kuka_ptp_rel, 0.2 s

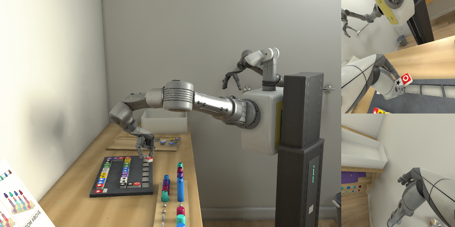R joints 42 82 -2 122 81 -97 44, 547 -423 1061, 0 0 -100, 100 0 0, 104, tips 9 -10 133, 25 112 135, 7 113 135, -11 113 131. L joints 83 114 -92 113 142 -78 -96, 371 507 867, 1 -1 -100, 18 98 0, 10, tips 16 -33 134, 16 -69 135, 7 -49 68, -11 -46 60. Torso joints 553. Base. Camera -694 1424 1349, 69 -70 -20, -72 -70 -2

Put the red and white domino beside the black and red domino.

L: PTP_REL {A1 4.80, A2 3.29, A3 -6.36, A4 -1.74, A5 -2.49, A6 -8.51, A7 -11.89}
L: GRIP(0.0)
